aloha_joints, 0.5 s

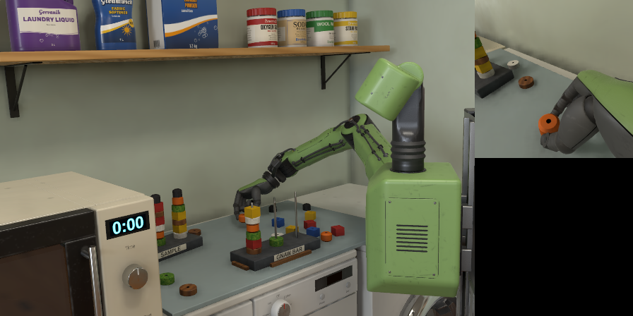R joints -34 112 74 41 145, 530 -471 49, 9 60 -80, 99 -14 0, 14, tips 15 25 124, 15 64 126, 6 44 66, -10 41 59. Torso joints 525. Base. Camera 82 1069 508, 28 -94 -17, -96 -28 -5
[-0.589, 1.959, 1.286, 0.722, 2.535, 0.15, 0.015, 0.025, 0.124, 0.015, 0.064, 0.126, 0.006, 0.044, 0.066, -0.010, 0.041, 0.059, 0.525, 0.000, 0.000, 0.000]

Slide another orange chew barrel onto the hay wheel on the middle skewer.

[-0.477, 2.048, 1.359, 1.031, 2.432, 0.00, 0.016, 0.037, 0.122, 0.017, 0.052, 0.123, 0.006, 0.045, 0.064, -0.010, 0.042, 0.056, 0.525, 0.000, 0.000, 0.000]
